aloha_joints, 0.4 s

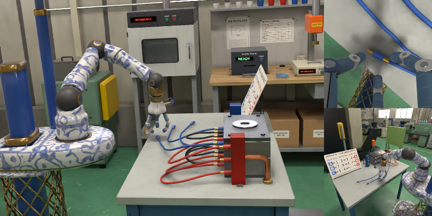R joints -79 57 -70 116 74 66 55, 417 229 896, -3 17 -99, 11 -98 -17, 49, tips 0 -32 147, 28 16 147, -28 16 147. Torso joints 560. Base. Camera 535 -1761 1525, -4 97 -26, 100 3 -6
[-1.375, 0.998, -1.219, 2.030, 1.299, 1.151, 0.953, 0.34, 0.000, -0.032, 0.147, 0.028, 0.016, 0.147, -0.028, 0.016, 0.147, 0.560, 0.000, 0.000, 0.000]

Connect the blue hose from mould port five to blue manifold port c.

[-1.343, 1.035, -1.165, 2.056, 1.368, 1.119, 0.842, 0.34, 0.000, -0.032, 0.146, 0.029, 0.017, 0.147, -0.029, 0.016, 0.147, 0.560, 0.000, 0.000, 0.000]
